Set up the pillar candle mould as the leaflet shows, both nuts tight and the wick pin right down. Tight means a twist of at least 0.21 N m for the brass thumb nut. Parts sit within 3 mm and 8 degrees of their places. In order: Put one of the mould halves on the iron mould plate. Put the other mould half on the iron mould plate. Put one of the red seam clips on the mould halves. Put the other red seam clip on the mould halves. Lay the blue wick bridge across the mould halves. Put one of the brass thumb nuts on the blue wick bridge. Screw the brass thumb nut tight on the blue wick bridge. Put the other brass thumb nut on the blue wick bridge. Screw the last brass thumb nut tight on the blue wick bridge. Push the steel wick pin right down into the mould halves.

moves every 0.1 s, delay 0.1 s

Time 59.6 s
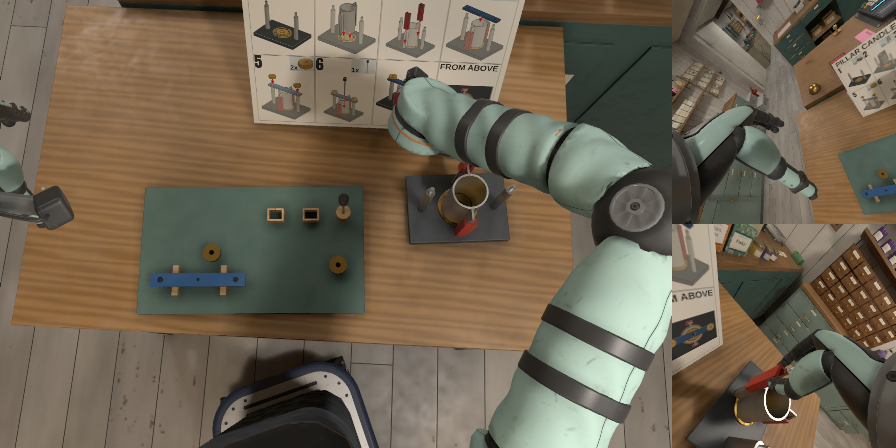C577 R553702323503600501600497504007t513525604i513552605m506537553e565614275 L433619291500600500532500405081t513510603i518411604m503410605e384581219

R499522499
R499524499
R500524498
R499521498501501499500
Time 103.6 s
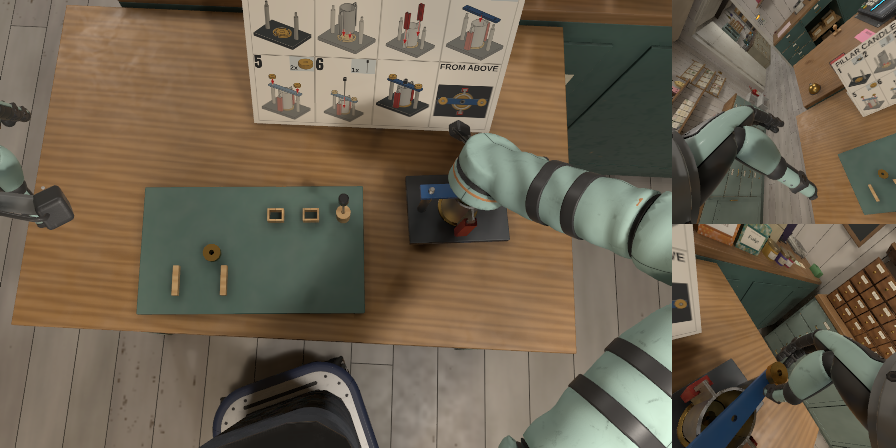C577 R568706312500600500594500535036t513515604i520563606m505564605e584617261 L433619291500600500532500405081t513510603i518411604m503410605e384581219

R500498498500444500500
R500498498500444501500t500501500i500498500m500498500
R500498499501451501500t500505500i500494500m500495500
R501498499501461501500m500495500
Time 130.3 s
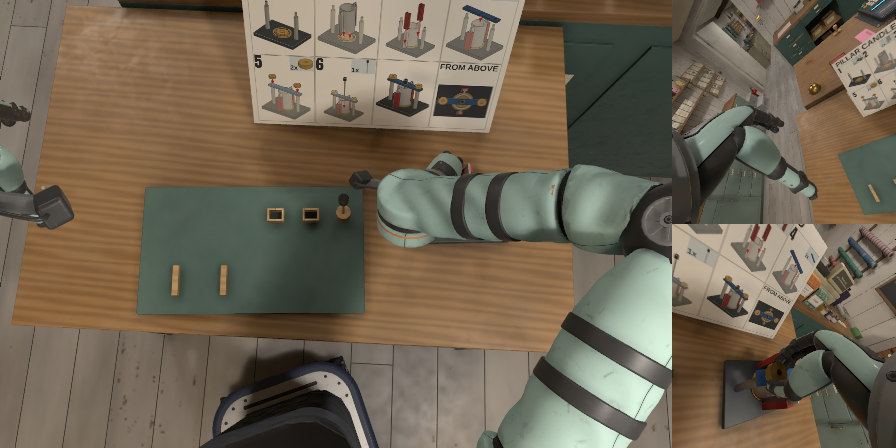C577 R537704311502600499567499574023t513522604i520557605m506558605e569609271 L433619291500600500532500405081t513510603i518411604m503410605e384581219

R500501498
R499501499
hold
hold
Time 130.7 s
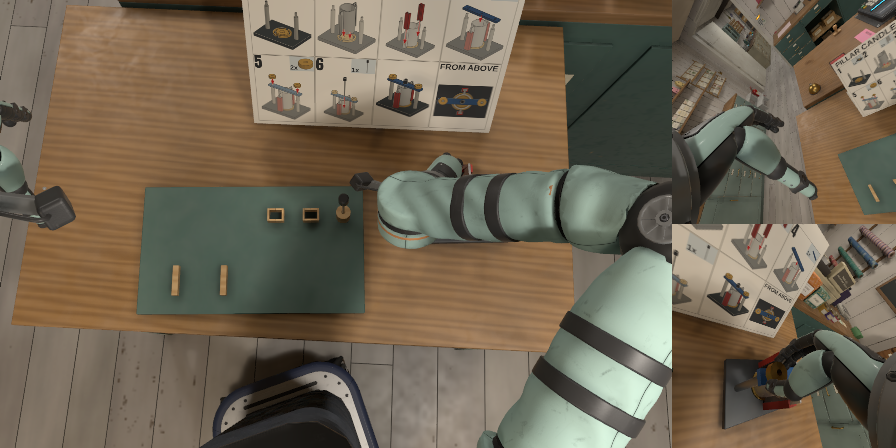C577 R537705311502600499567499574023t513522604i520557605m506558605e569609272 L433619291500600500532500405081t513510603i518411604m503410605e384581219

R500499499501513501500
R501498499502528502500t501510498i499495499m499494498
R501498500501540502500t501509498i499496499
R500499500500549501500t501508498i499497499m500495498
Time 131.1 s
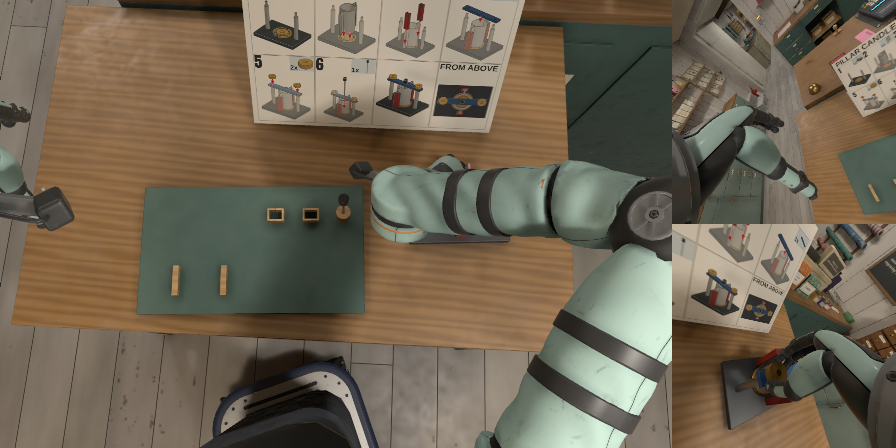C577 R538705311500600500581500559023t513521604i520557605m506557605e567610273 L433619291500600500532500405081t513510603i518411604m503410605e384581219

R500499499500552500500m500496499
R500498498500552499500t502507499i499498500
R500498498500552500500t502509498
R500499499500553500500t502511497i499496499m500495498
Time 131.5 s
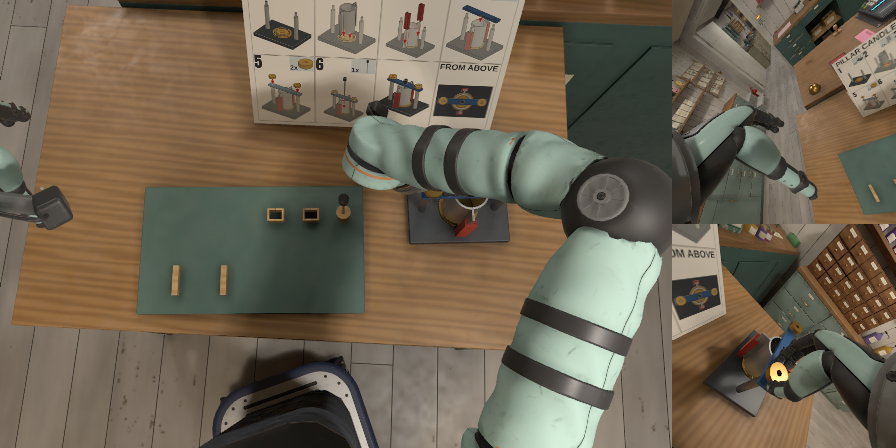C577 R538705311500600500597500476024t513521604i520557605m505557605e559617279 L433619291500600500532500405081t513510603i518411604m503410605e384581219

R500499499500553500500t501510498
R500498498500552500500t501508498i500497499
R500498498500552500500t501509498i500496499
R500498499500552500500t501511497
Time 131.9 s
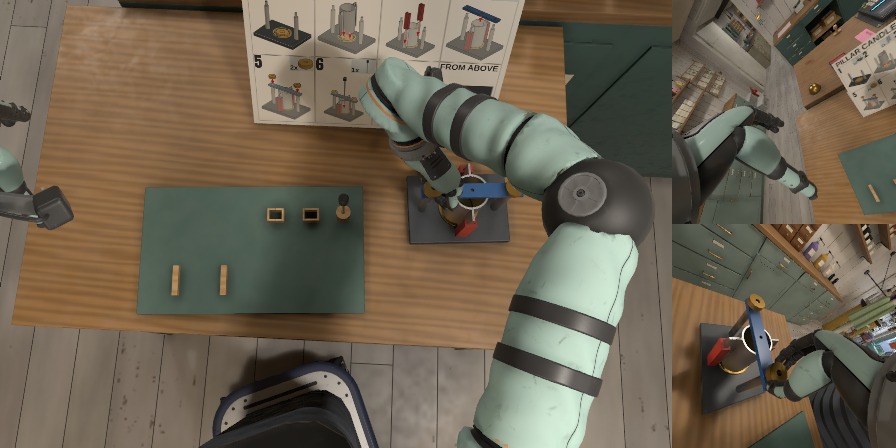C577 R538705311500600500558500418023t513521604i520557605m505557605e559623280 L433619291500600500532500405081t513510603i518411604m503410605e384581218

R499498499500552501500i499495499m500494498
R500498498501552501500
R500498498501551500500t501511498
R500498498500551500500t501512497
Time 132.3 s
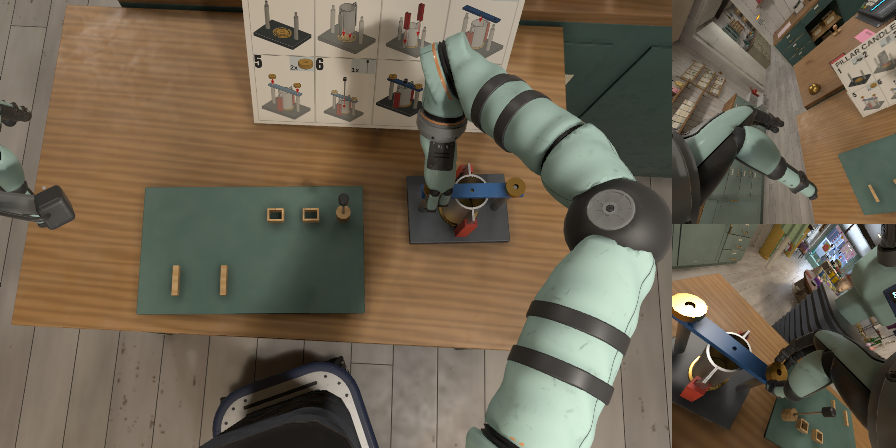C577 R538705311500600500472500404023t513522604i520557605m506558605e571630275 L433619291500600500532500405081t513510603i518411604m503410605e384581218

R499498499500552501500t502512497
R499498499501552501500t502511497
R499498498501553500500t501510498e530491472 Le500501502
R499498498501553500500i499495499
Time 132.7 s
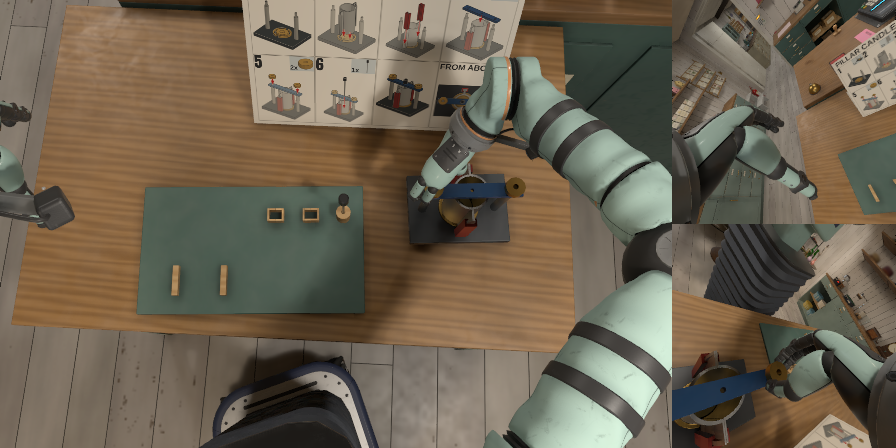C577 R538705311501600500417500445023t513522604i520557605m506557605e581630267 L433619291500600500532500405081t513510603i518411604m503410605e384581218

R500498499501552501500m500495498
R500498499501550501500t501509498i499496499
R499498499501543500500
R499498499501534500500t500506499i499497499m500496499
